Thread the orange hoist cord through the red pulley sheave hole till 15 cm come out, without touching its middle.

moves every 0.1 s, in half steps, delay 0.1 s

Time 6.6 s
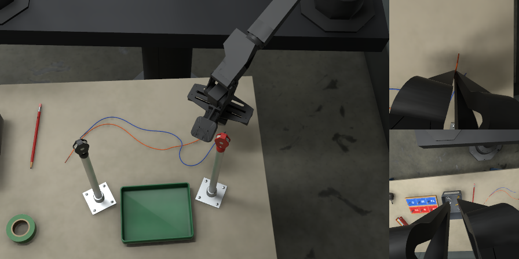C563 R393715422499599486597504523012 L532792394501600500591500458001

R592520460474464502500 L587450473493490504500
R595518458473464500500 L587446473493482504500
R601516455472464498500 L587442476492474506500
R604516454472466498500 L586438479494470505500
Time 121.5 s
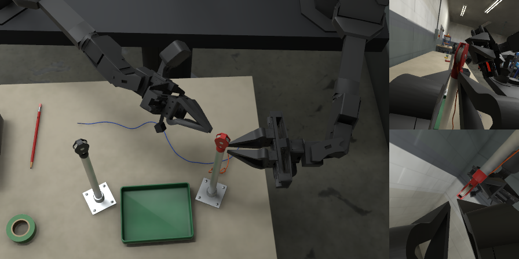C563 R518717357580484442547577543012 L527732350400496494494501600011

hold
hold
hold
hold
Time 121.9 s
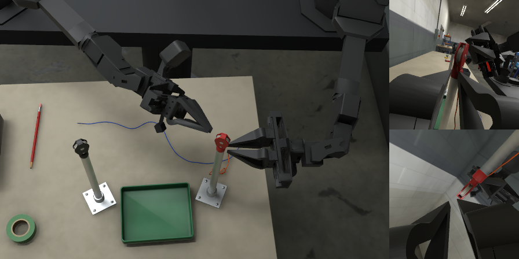C563 R518717357580484442547577543012 L527732350400496494494501600011

hold
hold
hold
hold
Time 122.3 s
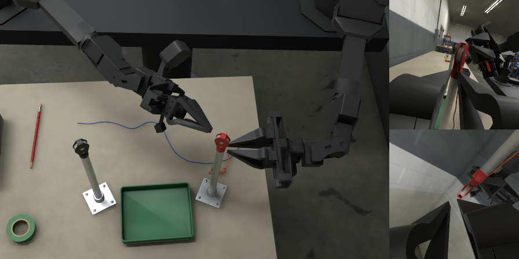C563 R518717357580484442547577543012 L527732350400496494494501600011

L496476505
L500476504
L504476503497502504500
L508474503
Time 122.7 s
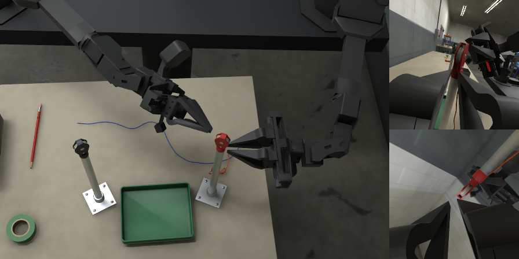C563 R518717357580484442547577543012 L527732350400496494494501600011

L511472504496502502500
L511472504494504501500
hold
L506470504
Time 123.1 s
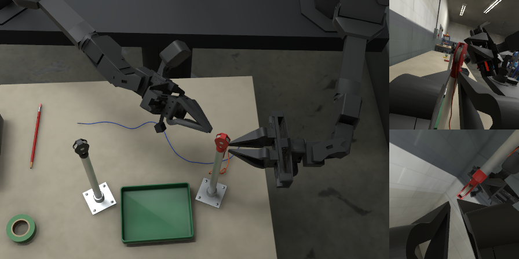C563 R518717357580484442547577543012 L528732351400497496496501600011

hold
L504476503
hold
hold
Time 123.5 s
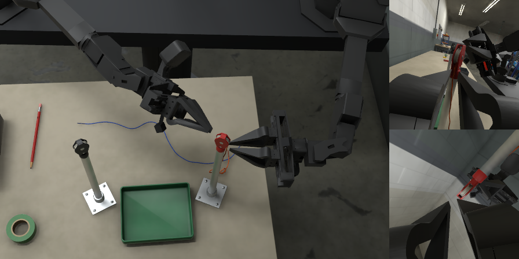C563 R518717357580484442547577543012 L528732351400497496496501600011

hold
hold
hold
hold
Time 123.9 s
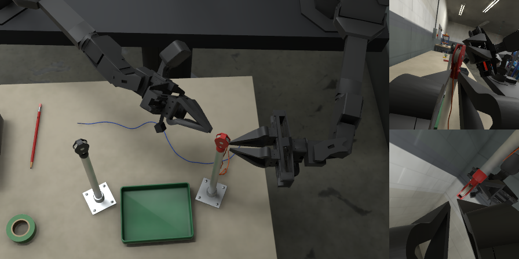C563 R518717357580484442547577543012 L528732351400497496496501600011

hold
hold
hold
hold
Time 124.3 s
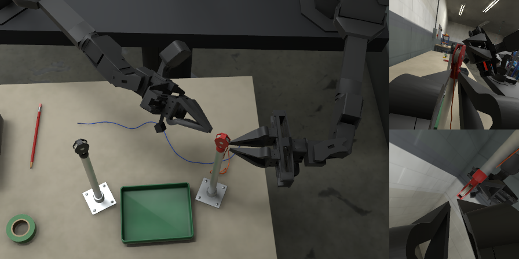C563 R518717357580484442547577543012 L528732351400497496496501600011

hold
hold
hold
hold
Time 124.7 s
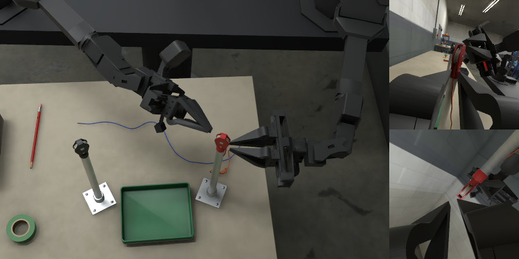C563 R518717357580484442547577543012 L528732351400497496496501600011

hold
hold
hold
hold
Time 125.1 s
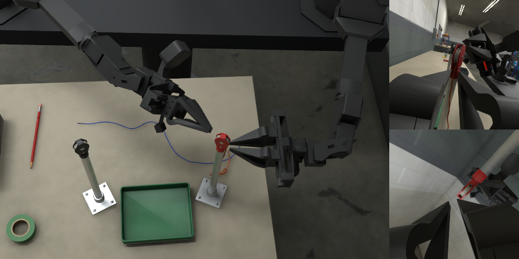C563 R518717357580484442547577543012 L528732351400497496496501600011

hold
hold
hold
hold
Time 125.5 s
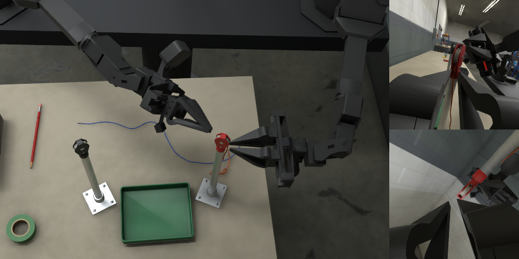C563 R518717357580484442547577543012 L528732351400497496496501600011

hold
hold
hold
hold
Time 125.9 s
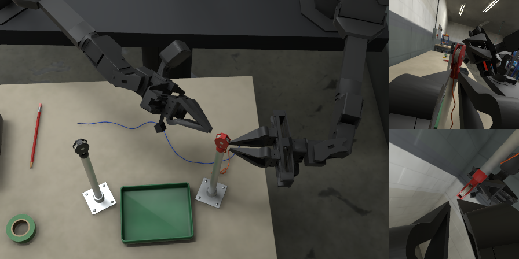C563 R518717357580484442547577543012 L528732351400497496496501600011

hold
hold
hold
hold
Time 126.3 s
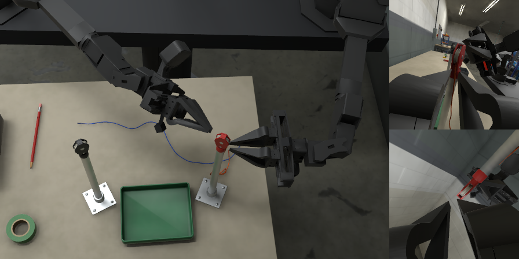C563 R518717357580484442547577543012 L528732351400497496496501600011

hold
hold
hold
hold
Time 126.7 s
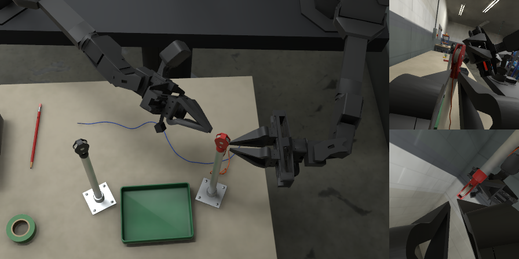C563 R518717357580484442547577543012 L528732351400497496496501600011

hold
hold
hold
hold
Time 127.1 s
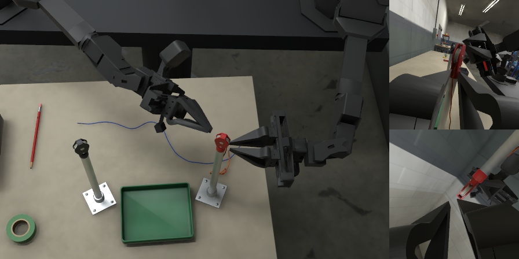C563 R518717357580484442547577543012 L529732351400497496496501600011

hold
hold
hold
L501474502496500502500
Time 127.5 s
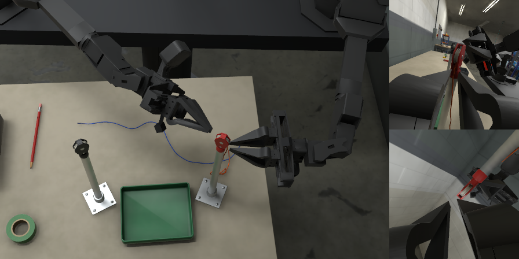C563 R518717357580484442547577543012 L529732351400497496496501600011

L497476504
L495478503497500499500
L493482504496500497500
L488480504
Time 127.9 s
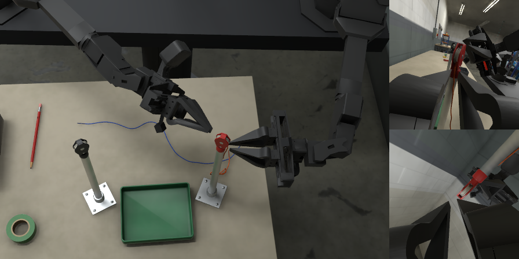C563 R518717357580484442547577543012 L528732351400498496496500600011

L488476504
L488472504494500501500
hold
hold
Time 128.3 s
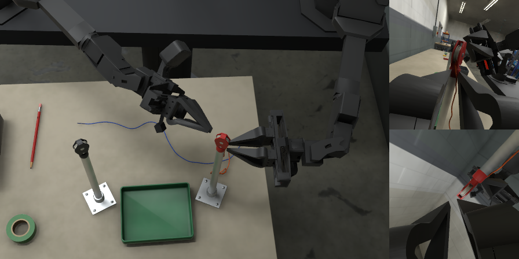C563 R518717357580484442547577543012 L527733351400499497497500600011

hold
hold
hold
hold
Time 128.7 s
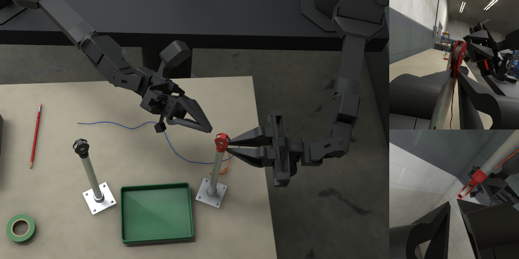C563 R518717357580484442547577543012 L527733351400499497497500600011

hold
hold
hold
hold
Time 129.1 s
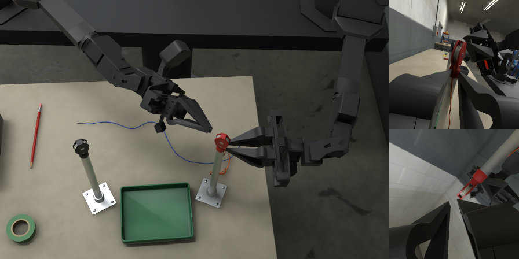C563 R518717357580484442547577543012 L527733351400499497497500600011

hold
hold
hold
hold
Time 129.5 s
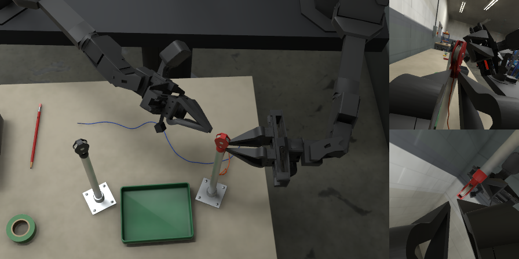C563 R518717357580484442547577543012 L527733351400499497497500600011

hold
hold
hold
hold
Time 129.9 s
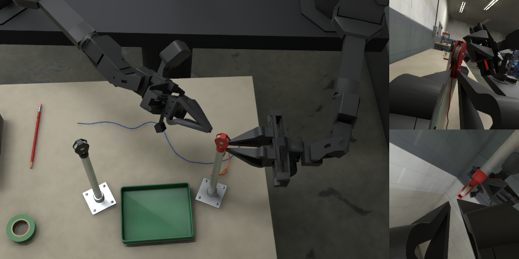C563 R518717357580484442547577543012 L527733351400499497497500600011

hold
L496472502494500501495
hold
L496472502494500501497
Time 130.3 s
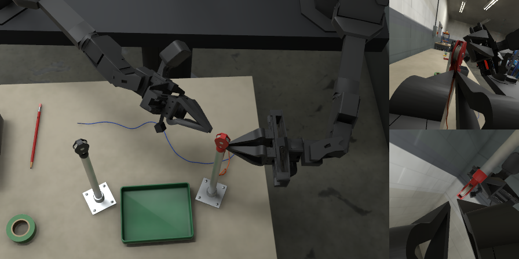C563 R518717357580484442547577543012 L527733351400499497497501600002

L496472502495500503500
L496472502495500503506
hold
hold
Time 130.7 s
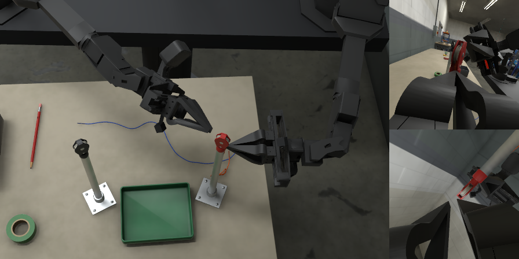C563 R518717357580484442547577543012 L527733351400500496496501600002

L496472502495500503497
hold
L496472502495500503505
hold
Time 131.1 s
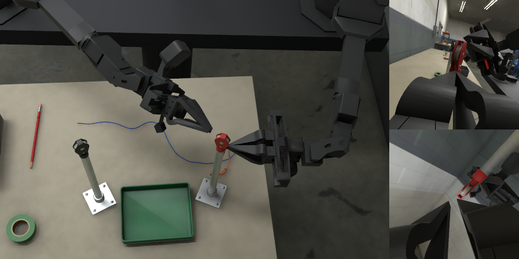C563 R518717357580484442547577543012 L527733351400500496496501600002

hold
hold
hold
hold
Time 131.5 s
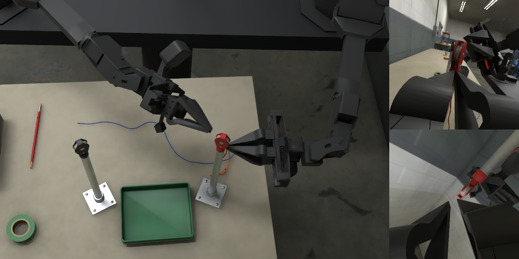C563 R518717357580484442547577543012 L527733351400500496496501600001

hold
hold
hold
hold
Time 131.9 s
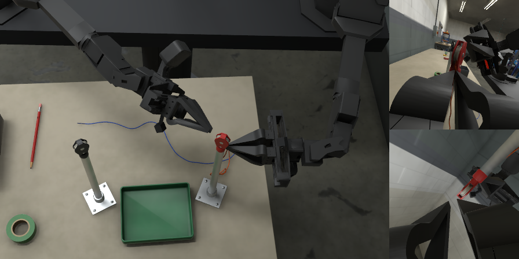C563 R518717357580484442547577543012 L527733351400500496496501600002

hold
hold
hold
hold
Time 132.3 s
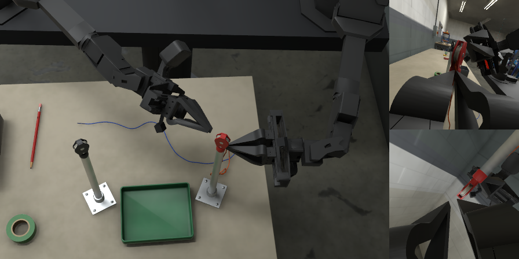C563 R518717357580484442547577543012 L527733351400500496496501600002

hold
hold
hold
hold
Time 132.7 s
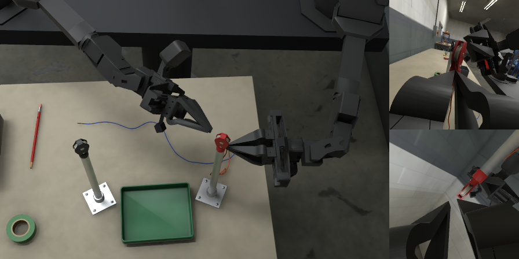C563 R518717357580484442547577543012 L527733351400500496496501600002

hold
hold
hold
hold
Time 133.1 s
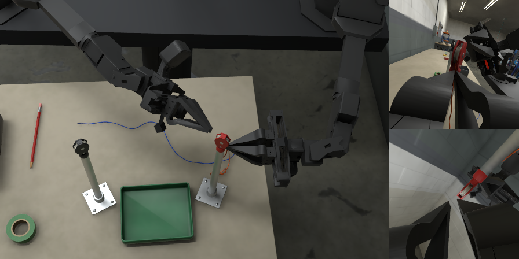C563 R518717357580484442547577543012 L527733351400500496496501600002

hold
hold
hold
hold
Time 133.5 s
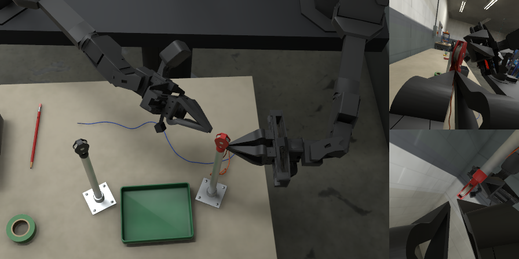C563 R518717357580484442547577543012 L527733351400500496496501600002

hold
hold
hold
hold
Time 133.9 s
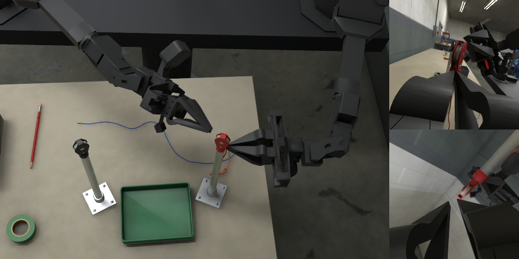C563 R518717357580484442547577543012 L527733351400500496496501600002

hold
hold
hold
hold
